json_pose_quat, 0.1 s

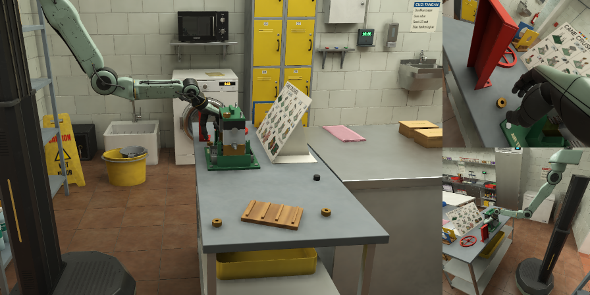R 679 145 909, 0 0 -100, 85 52 0, 47, tips 19 23 148, 31 89 150, 8 90 150, -13 48 80. Base. Camera 600 -1578 1460, 6 94 -33, 100 -7 0
{"arm": {"position": [0.679, 0.145, 0.909], "rotation": [0.001, 0.488, 0.873, -0.001], "gripper": 0.047, "thumb": [0.019, 0.023, 0.148], "index": [0.031, 0.089, 0.150], "middle": [0.008, 0.090, 0.150], "ring": [-0.013, 0.048, 0.080]}, "base": [0.000, 0.000, 0.000]}

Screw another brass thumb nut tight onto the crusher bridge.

{"arm": {"position": [0.679, 0.145, 0.903], "rotation": [0.001, 0.486, 0.874, 0.002], "gripper": 0.048}}
